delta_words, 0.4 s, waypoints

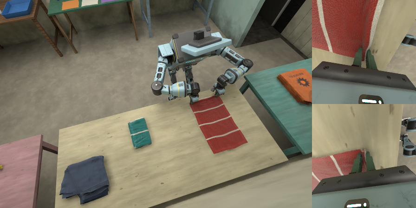R 284 1186 697, 2 100 -7, -27 8 96, 13. L 524 1186 772, 3 100 -7, -26 8 96, 13. Base. Camera 2000, -3 86 50, 100 4 0

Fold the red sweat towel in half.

R right 1 down 3 near 4 tipnear 1 close 7 L right 1 down 3 near 4 tipnear 1 close 7 B500500500
